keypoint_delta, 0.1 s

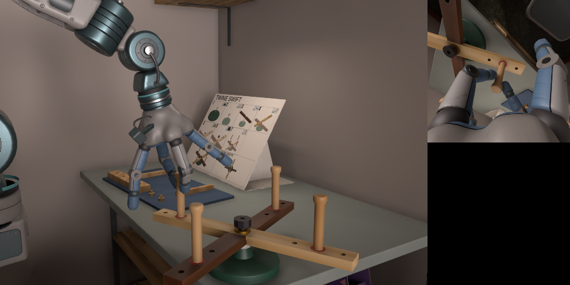R -68 217 771, 23 96 12, -45 0 89, 18, tips 0 -19 156, 99 0 155, 0 18 157, -110 0 150. Camera 353, 0 17 98, 100 1 0

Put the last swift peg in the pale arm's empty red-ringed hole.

R500500500504500491496500508t500496500i515500491m500505500r494500495
